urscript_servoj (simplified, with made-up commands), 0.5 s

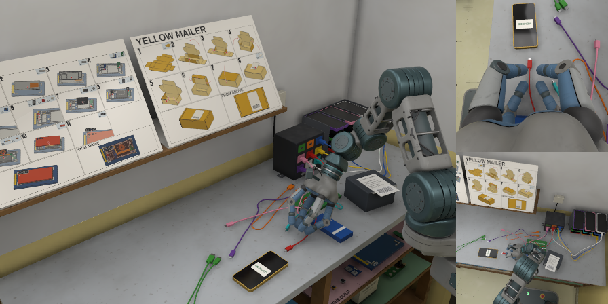R joints 46 71 37 119 -47 35 44, 250 -439 59, 67 -1 -74, -54 -70 -47, 31, tips 0 -25 158, 25 0 157, 0 25 157, -25 0 158. Torso joints 577. Base. Camera 1073 230 854, -56 -68 -47, -77 64 -1
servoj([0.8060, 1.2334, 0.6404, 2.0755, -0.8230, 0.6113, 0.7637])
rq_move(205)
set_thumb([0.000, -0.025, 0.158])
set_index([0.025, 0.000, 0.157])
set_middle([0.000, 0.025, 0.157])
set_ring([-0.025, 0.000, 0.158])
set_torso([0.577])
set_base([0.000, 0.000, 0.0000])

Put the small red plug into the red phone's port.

servoj([0.7723, 1.2309, 0.6594, 2.0926, -0.7960, 0.5557, 0.7594])
rq_move(255)
set_thumb([0.000, -0.005, 0.151])
set_index([0.000, 0.000, 0.146])
set_middle([0.000, -0.001, 0.146])
set_ring([0.001, 0.000, 0.147])
set_base([0.000, 0.000, 0.0002])
